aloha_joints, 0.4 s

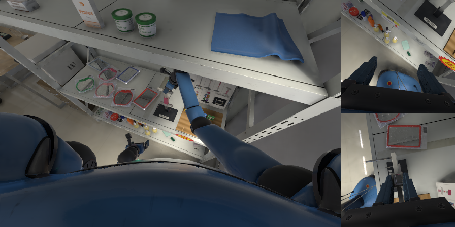R joints -23 39 72 19 -94 132, 624 96 1079, 11 41 -91, 97 -26 0, 24. L joints 4 -49 135 0 -54 -171, 263 228 948, 53 4 -85, 20 -98 8, 94. Torso joints 801. Base. Camera 95 7 1709, 48 5 -88, 11 -99 0
[0.064, -0.852, 2.350, -0.005, -0.943, -2.984, 1.00, -0.402, 0.672, 1.260, 0.339, -1.648, 2.311, 0.26, 0.801, 0.000, 0.000, 0.000]

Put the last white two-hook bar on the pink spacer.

[0.062, -0.852, 2.350, -0.006, -0.942, -2.981, 1.00, -0.398, 0.657, 1.243, 0.339, -1.618, 2.296, 0.00, 0.801, 0.000, 0.000, 0.000]
